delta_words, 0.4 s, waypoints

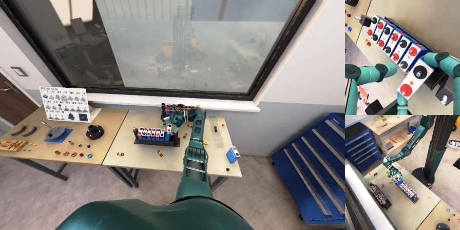R -38 616 484, -63 77 5, 77 63 -7, 57, tips 0 -19 146, 39 23 152, -41 23 152. Base. Head 34 46. Camera 1651, 0 72 70, 100 0 0

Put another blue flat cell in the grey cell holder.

R left 20 down 31 away 1 tipnear 1 tipright 9 close 15t500501499i464480485m536479485 B500500500
